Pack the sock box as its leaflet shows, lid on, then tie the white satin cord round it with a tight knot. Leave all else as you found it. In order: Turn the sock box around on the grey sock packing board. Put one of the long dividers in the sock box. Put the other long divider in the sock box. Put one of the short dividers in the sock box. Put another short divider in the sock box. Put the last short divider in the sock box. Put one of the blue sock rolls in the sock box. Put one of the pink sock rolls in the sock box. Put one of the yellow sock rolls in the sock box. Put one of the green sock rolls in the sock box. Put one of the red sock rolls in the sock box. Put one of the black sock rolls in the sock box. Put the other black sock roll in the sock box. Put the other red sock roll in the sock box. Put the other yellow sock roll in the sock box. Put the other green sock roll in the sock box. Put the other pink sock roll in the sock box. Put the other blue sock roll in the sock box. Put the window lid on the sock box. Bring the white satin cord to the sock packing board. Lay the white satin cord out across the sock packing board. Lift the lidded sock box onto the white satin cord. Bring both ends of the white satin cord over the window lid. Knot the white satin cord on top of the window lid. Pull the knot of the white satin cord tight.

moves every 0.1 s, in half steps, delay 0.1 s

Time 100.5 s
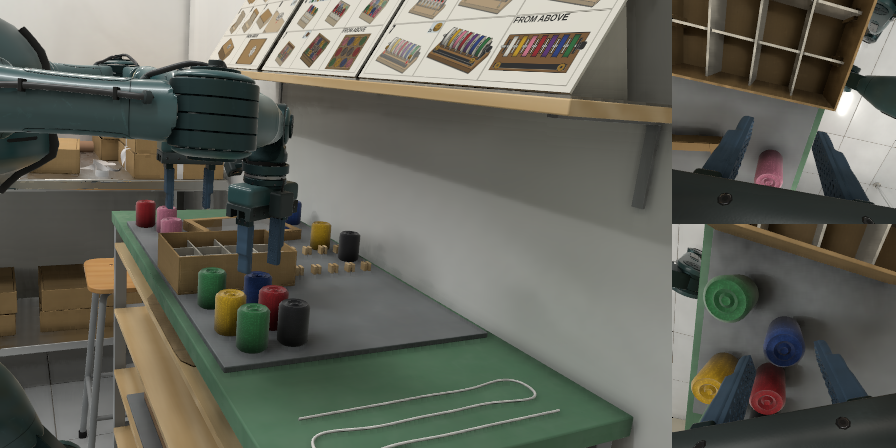C513 R479577479500600500553500585057e475514403 L440565532500600500412500453057e388513587

R500522500
R500510500
hold
hold
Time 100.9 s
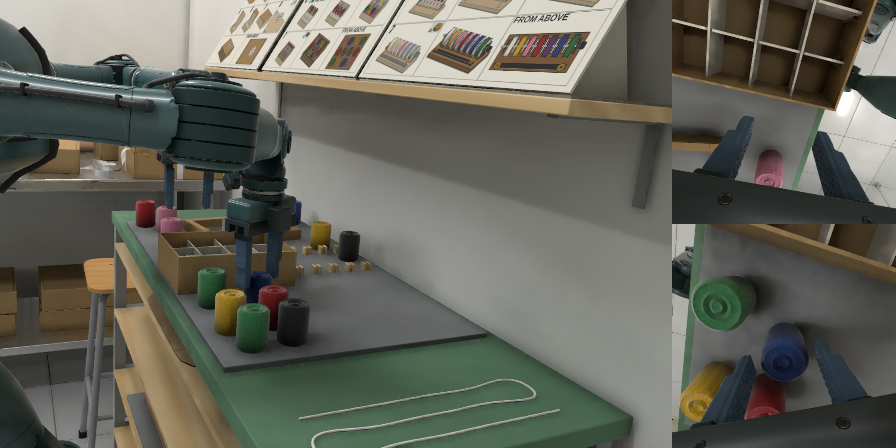C513 R479582479500600500553500585057e475517404 L440565532500600500412500453057e388513587

R500500500500500500477
hold
hold
hold
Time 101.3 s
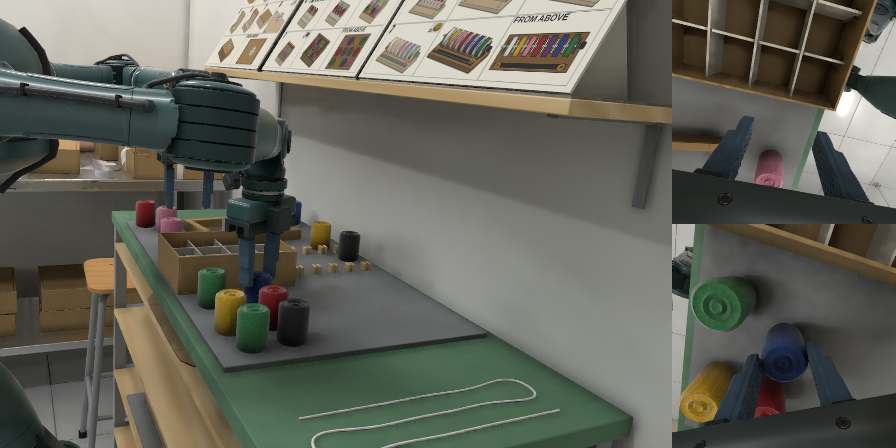C513 R479582479500600500553500585041e475517404 L440565532500600500412500453057e388513587

hold
hold
hold
R500500500500500500490
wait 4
R500488500 L496502509500504500500
R498472500 L490502520500508500500
R493450507500504500500e500470502 L483504536500516500500
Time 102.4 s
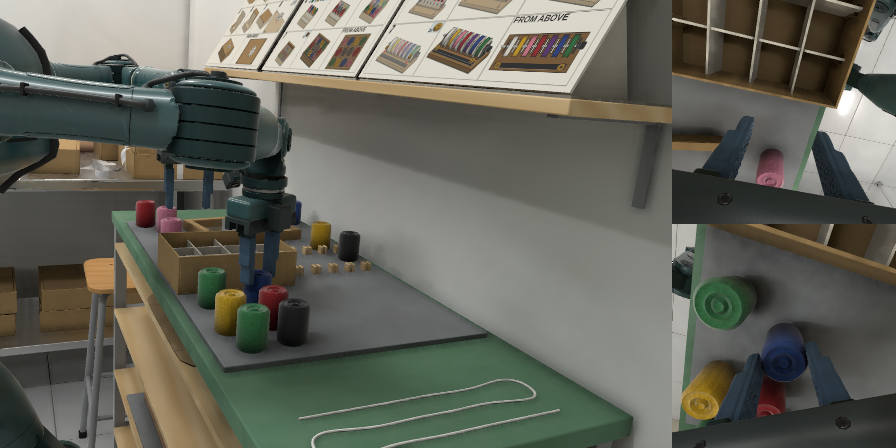C513 R479579479500600500553500585041e475515404 L439566534500600500410500456057e385513587

R487432519500506500500e499460515 L475506550500524500500e442504516
R478424535500508500500e498460529 L468510563498530500500
R469428549500510500500e494462544 L463512573498534500500
R456450568500510500500 L464510576500534500500
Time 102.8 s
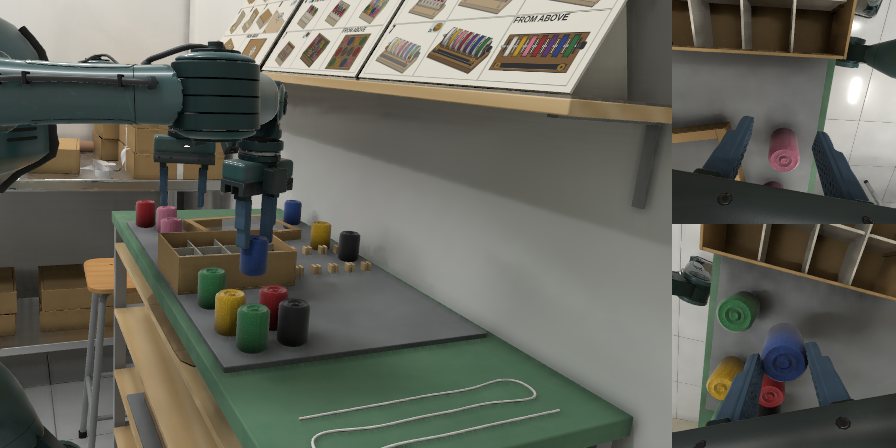C513 R474564486500600500558499581041e474507410 L433567547500600499403500476057e371514590

R449480580500512500500 L462512577500534500500
R446494586500512500500 L462512577500536500500
R446498588500512502500 L462510577500536500500
R444500589500512502500 L462510577500536500500
